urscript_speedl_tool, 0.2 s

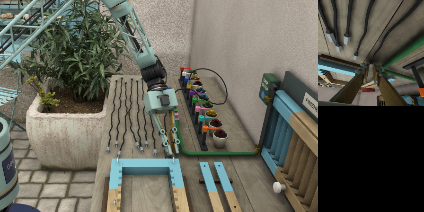R 87 728 1058, 26 71 -66, 93 0 37, 14. Base. Camera 756, 2 45 89, 100 -5 0

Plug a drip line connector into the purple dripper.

speedl(in_tool([-0.060, 0.003, -0.071, -0.03, -0.02, 0.22]), a=5)
rq_move(255)
set_base([0.000, 0.000, 0.00])
